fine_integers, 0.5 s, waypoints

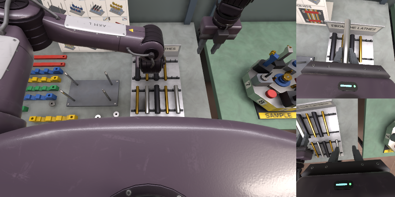R 478 -222 250, 0 1 -100, -1 -100 -1, 42. L 513 -9 132, 61 1 -79, 0 -100 -1, 21. Base. Head 0 68. Camera 115 -2 664, 37 0 -93, 0 -100 0
47779,-22200,24989,-31361,207,41,4171,51341,-903,13175,-29648,-40,-10161,2121,0,0,0,-8,11850

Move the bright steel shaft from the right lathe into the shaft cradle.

47672,-22154,25049,-31355,202,31,4171,51914,-12223,7428,-29622,-77,-10427,0,-5,-2,1,-8,11848
